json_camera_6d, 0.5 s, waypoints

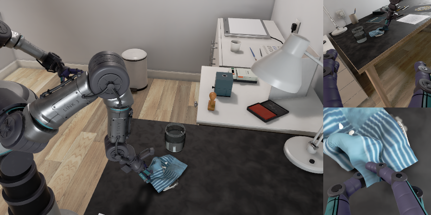R -37 208 820, 50 60 62, 31 55 -78, 0, tips 0 -9 94, 8 -7 94, -8 9 94. L -344 -105 1038, 71 53 -46, -69 65 -32, 83, tips 0 50 96, 8 -49 97, -8 -49 97. Camera 1425, 0 -82 -58
{"right": {"position": [-0.037, 0.208, 0.820], "rotation": [0.808, -0.582, -0.091, 0.307, 0.547, -0.779], "gripper": 0.000, "thumb": [0.000, -0.009, 0.094], "index": [0.008, -0.007, 0.094], "middle": [-0.008, 0.009, 0.094]}, "left": {"position": [-0.344, -0.105, 1.038], "rotation": [-0.127, -0.543, -0.830, -0.691, 0.649, -0.318], "gripper": 0.083, "thumb": [0.000, 0.050, 0.096], "index": [0.008, -0.049, 0.097], "middle": [-0.008, -0.049, 0.097]}}

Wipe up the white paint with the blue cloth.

{"right": {"position": [-0.054, 0.222, 0.828], "rotation": [0.808, -0.583, -0.090, 0.308, 0.547, -0.778], "gripper": 0.000, "thumb": [0.000, 0.001, 0.089], "index": [0.008, -0.015, 0.089], "middle": [-0.008, 0.009, 0.094]}, "left": {"position": [-0.344, -0.105, 1.038], "rotation": [-0.127, -0.543, -0.830, -0.691, 0.649, -0.319], "gripper": 0.083, "thumb": [0.000, 0.050, 0.096], "index": [0.008, -0.049, 0.097], "middle": [-0.008, -0.049, 0.097]}}
